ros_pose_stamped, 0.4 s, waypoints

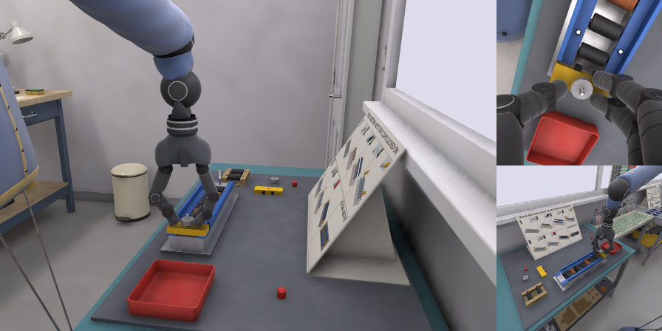R 598 -178 92, 0 0 -100, 99 11 0, 28, tips 0 -26 177, 15 25 178, -15 24 178. Base. Camera 665 -941 442, 8 95 -30, 100 -8 1
pose: {position: {x: 0.5983, y: -0.1777, z: 0.0923}, orientation: {x: -0.668, y: -0.744, z: -0.001, w: 0.001}}
gripper: {position: 0.0279}
thumb: {thumb_x: 0.0000, thumb_y: -0.0259, thumb_z: 0.1765}
index: {index_x: 0.0152, index_y: 0.0248, index_z: 0.1783}
middle: {middle_x: -0.0152, middle_y: 0.0242, middle_z: 0.1782}
base: {forward: 0.0000, left: 0.0000, turn_left: 0.000}

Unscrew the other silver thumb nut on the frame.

pose: {position: {x: 0.5985, y: -0.1781, z: 0.0919}, orientation: {x: -0.616, y: -0.788, z: -0.001, w: 0.002}}
gripper: {position: 0.0160}
thumb: {thumb_x: 0.0000, thumb_y: -0.0196, thumb_z: 0.1765}
index: {index_x: 0.0152, index_y: 0.0176, index_z: 0.1784}
middle: {middle_x: -0.0152, middle_y: 0.0181, middle_z: 0.1782}
